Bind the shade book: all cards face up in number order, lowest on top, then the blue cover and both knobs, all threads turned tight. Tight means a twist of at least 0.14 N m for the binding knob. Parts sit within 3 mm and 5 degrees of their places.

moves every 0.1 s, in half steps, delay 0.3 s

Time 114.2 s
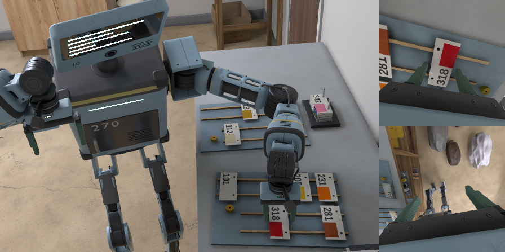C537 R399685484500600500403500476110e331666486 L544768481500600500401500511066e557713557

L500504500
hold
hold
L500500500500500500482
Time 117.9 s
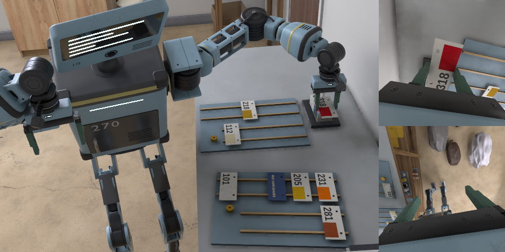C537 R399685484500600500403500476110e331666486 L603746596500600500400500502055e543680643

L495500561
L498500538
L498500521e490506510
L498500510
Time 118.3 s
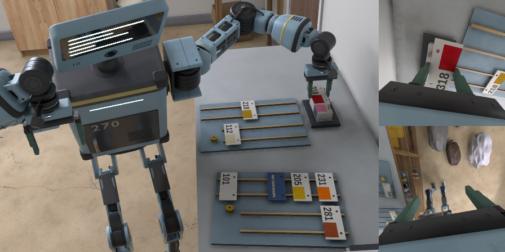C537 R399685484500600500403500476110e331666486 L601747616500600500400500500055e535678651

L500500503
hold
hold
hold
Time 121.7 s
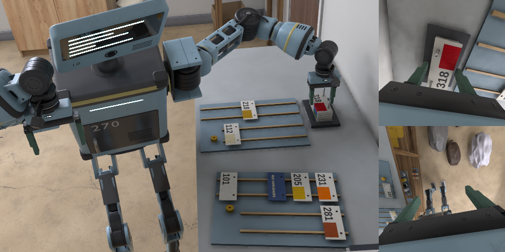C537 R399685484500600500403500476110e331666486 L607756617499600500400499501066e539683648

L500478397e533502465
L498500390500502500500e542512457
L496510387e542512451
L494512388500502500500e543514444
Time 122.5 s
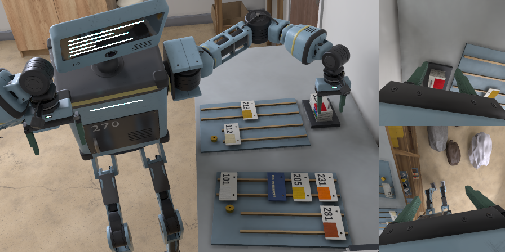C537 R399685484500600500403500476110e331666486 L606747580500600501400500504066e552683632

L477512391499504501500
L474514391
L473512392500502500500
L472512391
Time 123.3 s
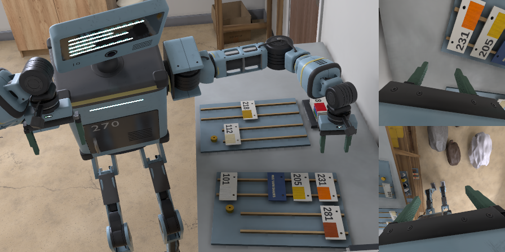C537 R399685484500600500403500476110e331666486 L596753529499600500400499507066e564697599

L473514389500502500500e490524395
L474514391e483516397
L473512389499502499500
L473512395
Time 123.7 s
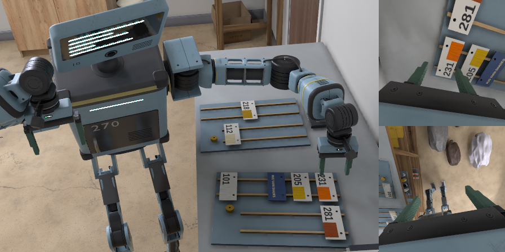C537 R399685484500600500403500476110e331666486 L590755509499600500400499509066e564704578

L477508411499502499500
L484508432500502500500
L491504456
L495502477
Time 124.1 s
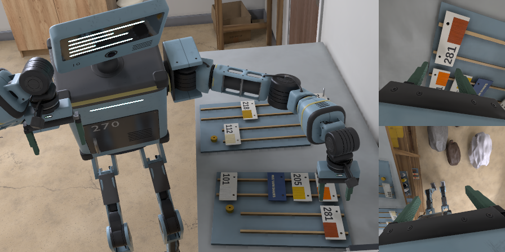C537 R399685483500600500403500476110e331666486 L584758483500600500401500510066e557707555

L499500490
hold
hold
hold
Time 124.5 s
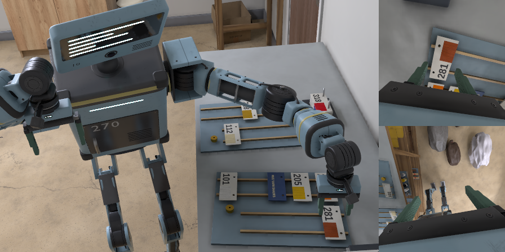C537 R399685484500600500403500476110e331666486 L583759477500600500401500511066e553706548

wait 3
L500522500
L500540500499502499500
L499544499
L500536500500500500500
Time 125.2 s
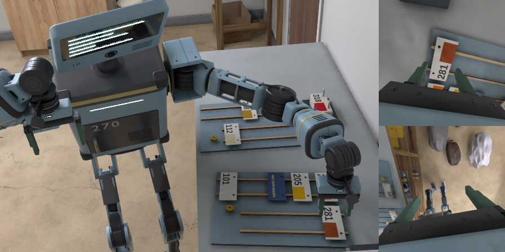C537 R399685484500600500403500476110e331666486 L583759477500600500401500511066e553707548

L500528500
L500520500
hold
L500502500
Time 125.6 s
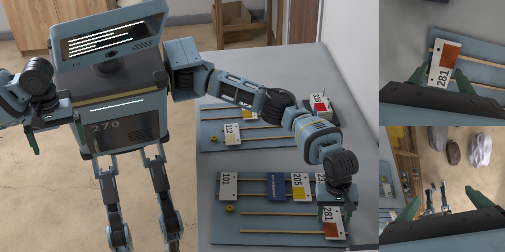C537 R399685484500600500403500476110e331666486 L583768477500600500401500511066e552711548

hold
hold
L500500500500500500482
hold
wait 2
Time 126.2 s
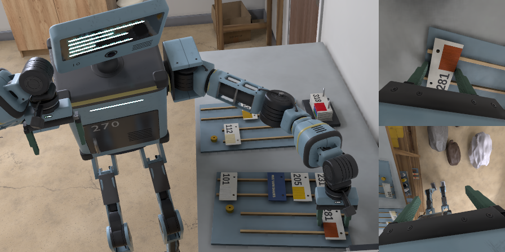C537 R399685484500600500403500476110e331666486 L583770477500600500401500511066e552711547

hold
L500500500500500500492
L501482501
L500450506
L504438530500498500500e525472540
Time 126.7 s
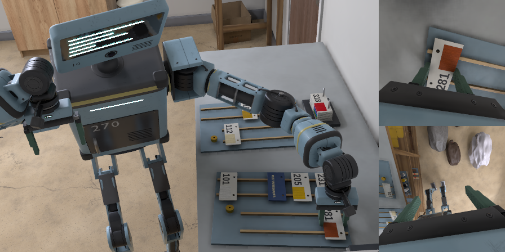C537 R399685484500600500403500476110e331666486 L583769477500600500401500511055e552711548

L509454569e541478580
L514474601500498500500e547486611
L516484611500496503500e538488619
L516486611e528480615
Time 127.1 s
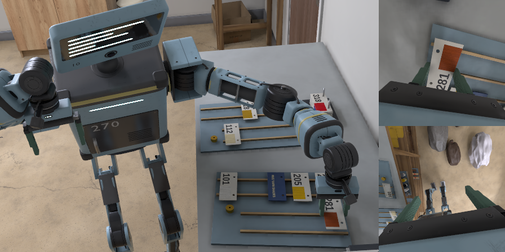C537 R398685483500600500403500476110e331666486 L584759484501600500401501510055e558707557

L514486612501498501500
L514486612
L516486611500498500500
L516486611
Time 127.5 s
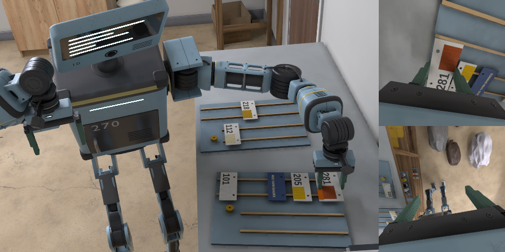C537 R399685484500600500403500476110e331666486 L587756508500600500400500508055e564703582

L516484611501498501500
L516484611501496501500
L516484611
L516484611500498500500e468462590
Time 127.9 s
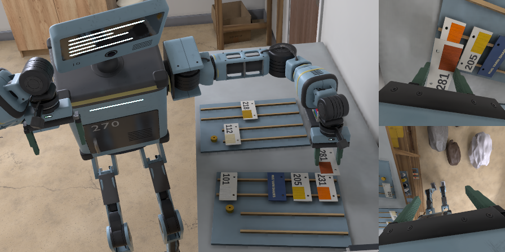C537 R399685484500600500403500476110e331666486 L590753532501600500400501507055e564695604

L516484611500498500500
L514486609
L514488612500498500500
L516490611500496500500
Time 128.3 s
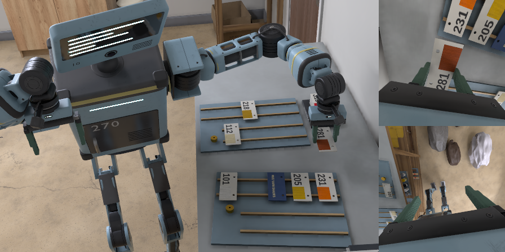C537 R399685484500600500403500476110e331666486 L594749559500600500400500505055e557686623

L516492611e457482559
L516494611e456488555
L516496611e456488549
L514498612501498501500e458494543
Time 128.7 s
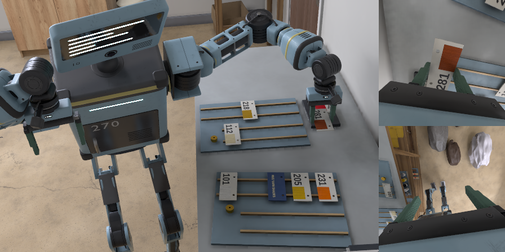C537 R399685484500600500403500476110e331666486 L597747580500600499400500503055e547680638

L514500612
L513502599501498499500
L512502578501498499500
L508500554
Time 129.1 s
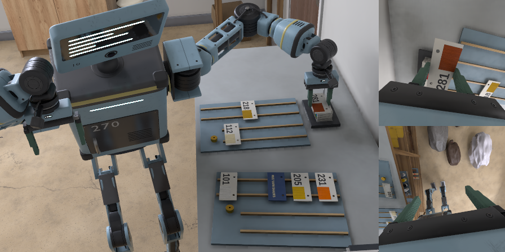C537 R399685484500600500403500476110e331666486 L600747604500600500400500502055e538678648

L505500534
L503500517
L500500506500498500500
hold
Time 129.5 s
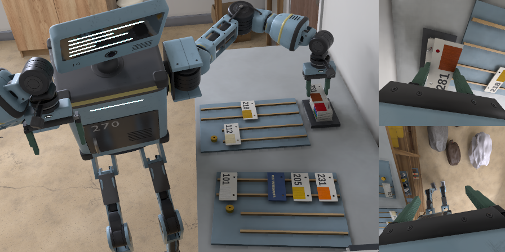C537 R399685484500600500403500476110e331666486 L602747617500600500400500501055e534678651

hold
L501500499
hold
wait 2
L514504500
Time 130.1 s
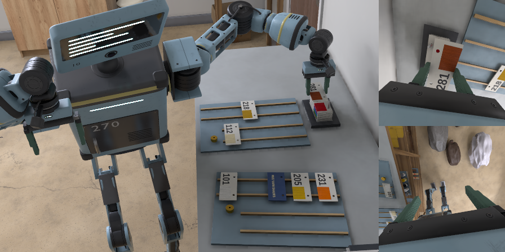C537 R399685484500600500403500476110e331666486 L602747618500600500400500501055e534678652

L527508499
L527510499
L518508499
L508510500
L501514501
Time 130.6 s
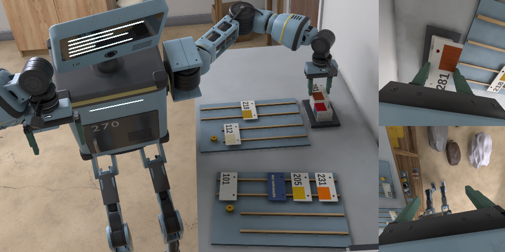C537 R399685484500600500403500476110e331666486 L606749618500600500400500501055e537679649

L500516500
L500518500
L500518500
L500518500
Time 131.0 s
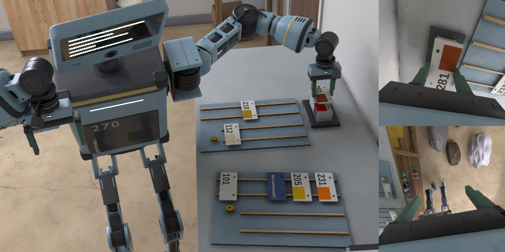C537 R399685484500600500403500476110e331666486 L607751618500600500400500500055e538680649

L500518500
L500520500
L500516500
L500510500
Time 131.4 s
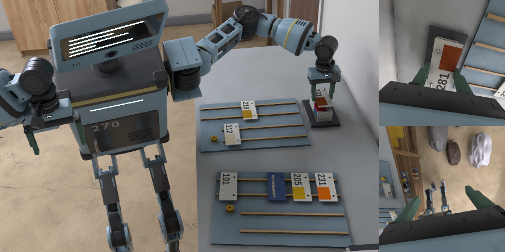C537 R399685484500600500403500476110e331666486 L607755618500600500400500500055e538682648

L500506500
hold
hold
L500502500500500500511
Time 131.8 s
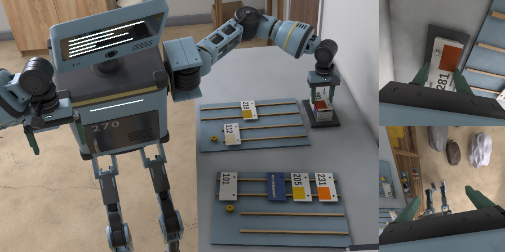C537 R399685484500600500403500476110e331666486 L607758618500600500400500500055e539682648

hold
hold
hold
L500494500
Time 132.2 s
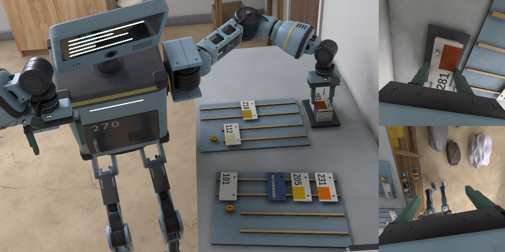C537 R399685484500600500403500476110e331666486 L607758618500600500400500500066e539683648

L499466493500502500500
L496440482
L491440450500502500500e503486494
L484458418500504500500
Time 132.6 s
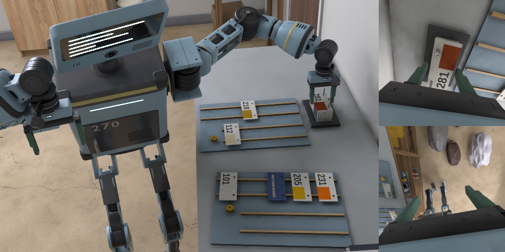C537 R399685484500600500403500476110e331666486 L607755617500600500400500501066e539682648

L480484397
L479502389500502500500
L479512389500502500500
L480514391499504501500
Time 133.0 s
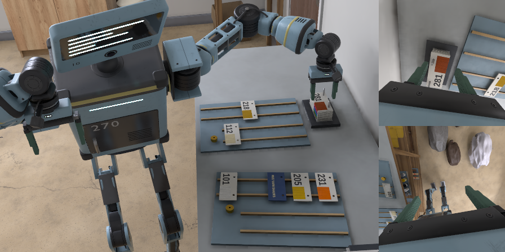C537 R399685484500600500403500476110e331666486 L603746598500600500400500503066e541679645

L480516391
L479518389500502500500e540526447
L479518389500504500500
L479516389
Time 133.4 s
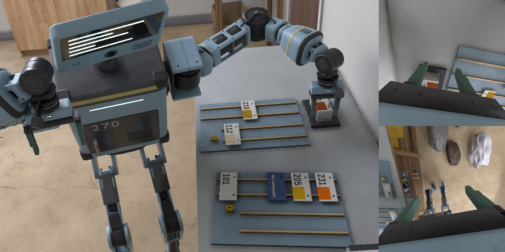C537 R399685484500600500403500476110e331666486 L599749575500600500400500505066e549680635

L479518392500502500500
L479518392500504500500
L479518392
L479518392499502499500
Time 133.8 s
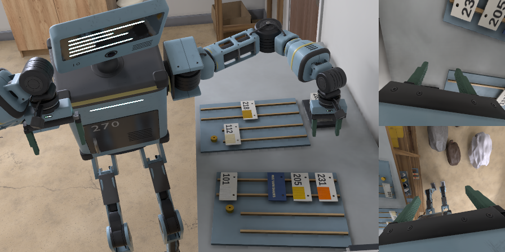C537 R399685484500600500403500476110e331666486 L594753551500600500400500508066e558687621

L477518391499504499500
L479518395
L483514414500502500500
L487510432
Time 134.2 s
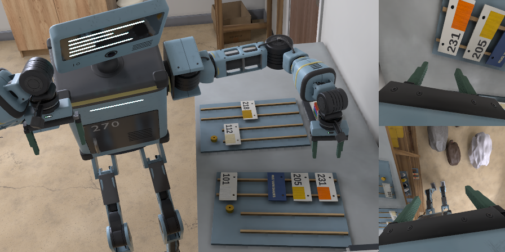C537 R399685484500600500403500476110e331666486 L590756530500600500401500510066e564696603

L492506457
L495504474
hold
hold
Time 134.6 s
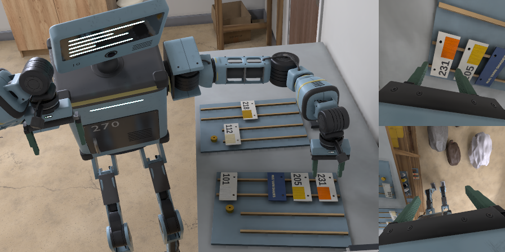C537 R399685483500600500403500476110e331666486 L587759515500600500401500511066e565702589

hold
hold
hold
hold
hold
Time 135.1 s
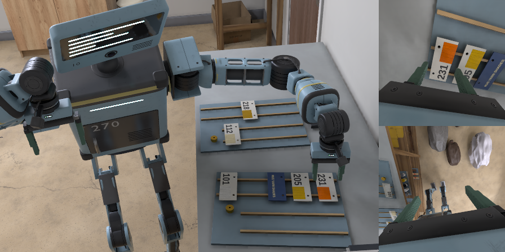C537 R399685484500600500403500476110e331666486 L587759514500600500401500511066e565703588

L500520500e500496500
L500540500
L500544500
L500538500
L500528500500502500500
L500518500
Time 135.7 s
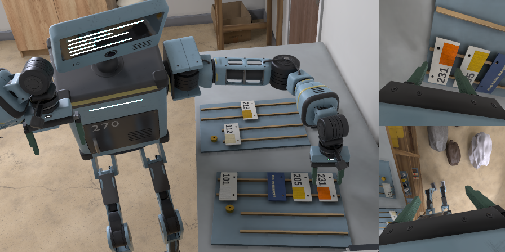C537 R399685484500600500403500476110e331666486 L587766514500600500401500511066e565703587

L500510500
hold
L500500500
hold
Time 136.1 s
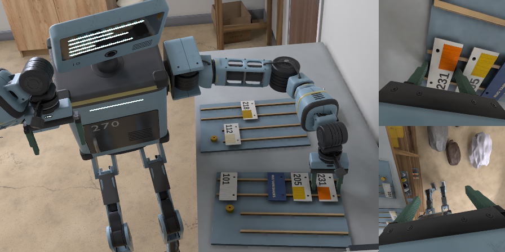C537 R399685484500600500403500476110e331666486 L587770514500600500401500512066e564704587

L500498500500500500482
hold
L500500500
hold
L500494500
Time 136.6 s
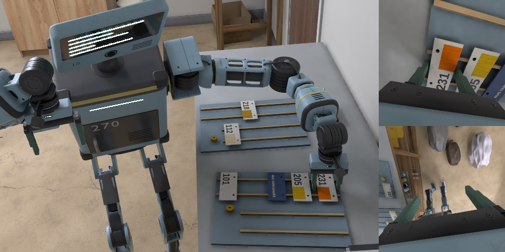C537 R399685484500600500403500476110e331666486 L587770514500600500401500512055e564704587

L500468503500498500492
L501440513
L508440548500498500500
L513454585500496500500
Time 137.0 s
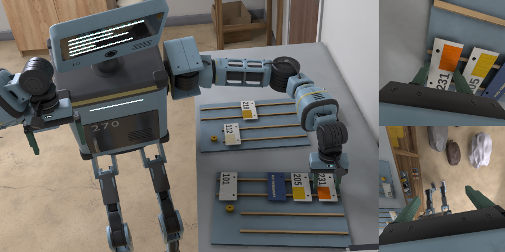C537 R399685483500600500403500476110e331666486 L587765514500600500401500511055e565704587

L516468605
L516474608500498503500
L514478609501498501500
L516478608500496500500e471460590
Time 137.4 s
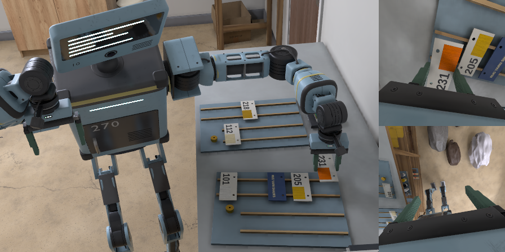C537 R399685484500600500403500476110e331666486 L589756532501600500400501509055e564696602

L517478609e468468582
L517478609501498501500
L514478609501496501500
L516480608
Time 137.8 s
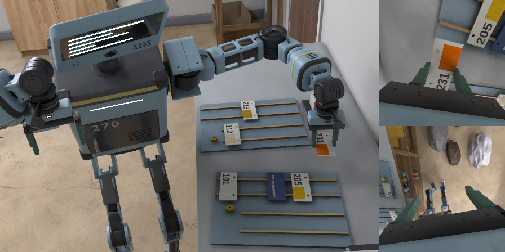C537 R399685484500600500403500476110e331666486 L593751556500600500400500507055e558687622

L516484611500498500500
L516488611500496500500e454484559
L517494612
L517500609
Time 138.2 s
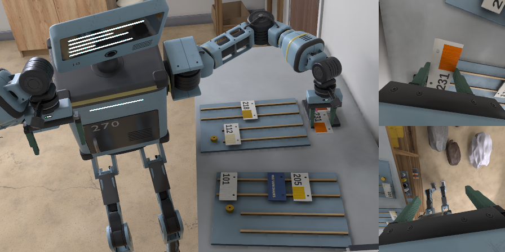C537 R399685484500600500403500476110e331666486 L596747580500600500400500505055e548680636

L517502609501498499500
L516502608501496499500
L513502591
L509500569501498501500
